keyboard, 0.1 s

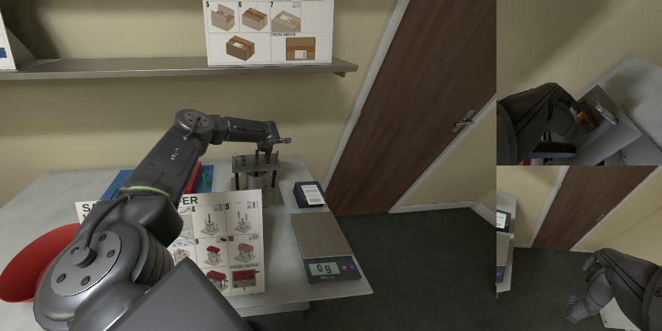R 491 264 76, -1 100 -1, 65 1 76, 29, tips 13 10 91, 13 68 91, 6 36 62, -8 34 55, -18 33 50. L 90 491 642, 7 100 -2, 9 -3 -100, 11, tips 13 -23 104, 13 -54 105, 6 -38 53, -9 -36 47, -18 -35 43. Base. Head 41 40. Camera 699, 0 65 76, 100 0 0

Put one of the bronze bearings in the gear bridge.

L> d1 f1 s1 x11
